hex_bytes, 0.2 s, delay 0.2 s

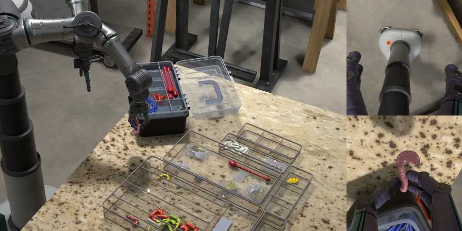R -65 1179 1402, 0 100 0, -99 0 15, 5, tips 0 -9 96, 8 7 97, -8 7 97. L -273 1241 1718, 0 100 0, 33 0 -95, 83, tips 0 50 96, 8 -49 97, -8 -49 97. Camera 2179, 2 63 78, 100 -4 0

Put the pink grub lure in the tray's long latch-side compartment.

5BE83E6D88078006BDF83800800800800800800800800800800800800800800800000800800800800800800800800800
